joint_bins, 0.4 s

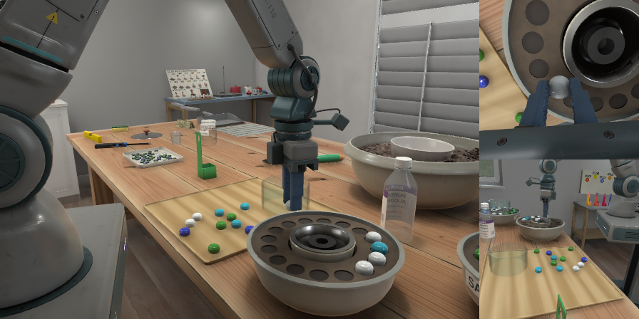R joints -12 26 6 119 -4 35 21, 476 128 145, 1 0 -100, 0 -100 0, 23. Torso joints 436. Camera 235 -447 398, 23 94 -27, 97 -25 -2

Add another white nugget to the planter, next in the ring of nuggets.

166 123 123 130 131 132 87 0 128
